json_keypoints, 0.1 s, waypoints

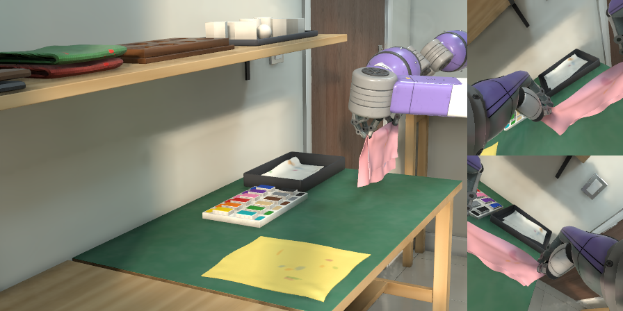R 480 -121 174, 9 0 -100, 100 2 9, 0, tips 17 32 124, 23 44 124, 6 43 123, -10 43 56. L 475 74 174, 9 0 -100, -100 -2 -9, 0, tips 16 -38 123, 24 -47 125, 6 -47 124, -10 -43 56. Base. Camera -202 1750 544, 53 -82 -23, -84 -54 -3
{"right": {"points": [469.6, -121.0, 293.5, 470.1, -121.2, 173.1, 490.0, -120.7, 174.8], "thumb": [16.6, 31.9, 124.0], "index": [22.7, 44.4, 123.7], "middle": [5.8, 42.8, 123.3], "ring": [-9.8, 42.9, 55.8]}, "left": {"points": [464.8, 73.2, 293.3, 465.1, 73.5, 172.9, 485.0, 73.9, 174.6], "thumb": [15.6, -38.4, 123.1], "index": [24.5, -47.4, 124.8], "middle": [6.4, -46.8, 124.3], "ring": [-9.9, -43.0, 55.5]}, "base": [0.0, 0.0, 0.000]}

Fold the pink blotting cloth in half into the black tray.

{"right": {"points": [470.4, -120.7, 294.0, 471.0, -120.8, 173.6, 490.9, -120.4, 175.3], "thumb": [21.3, 74.3, 100.7], "index": [15.3, 27.1, 113.4], "middle": [2.8, 26.6, 111.6], "ring": [-9.8, 43.0, 55.7]}, "left": {"points": [463.5, 72.2, 293.3, 463.8, 72.5, 172.9, 483.8, 73.0, 174.6], "thumb": [21.5, -78.1, 100.0], "index": [15.8, -27.2, 113.8], "middle": [2.8, -27.0, 111.1], "ring": [-9.9, -42.1, 56.1]}, "base": [-0.2, -0.1, 0.000]}
